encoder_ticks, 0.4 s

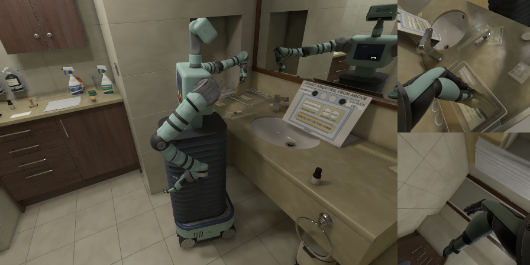R joints -52 14 -15 102 69 -148 158, -211 -230 234, -71 62 -34, -60 -78 -18, 81, tips 13 -10 103, 18 89 104, 3 90 105. L joints 62 56 -16 35 114 -136 -35, 505 533 521, -25 35 -90, -28 87 41, 0, tips 15 -33 106, 19 -46 107, 4 -39 106. Torso joints 284. Base. Camera -173 -1075 1028, 15 85 -50, 98 -21 -6
1458,2204,1876,3211,2837,369,3846,81,13,-10,103,18,89,104,3,90,105,2756,2691,1871,2441,3342,504,1649,0,15,-33,106,19,-46,107,4,-39,106,284,0,0,2048

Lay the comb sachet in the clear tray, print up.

1459,2204,1875,3211,2837,369,3846,81,13,-10,103,18,89,104,3,90,105,2738,2617,1797,2529,3243,557,1747,0,13,-42,103,17,-39,104,4,-36,105,284,0,0,2048
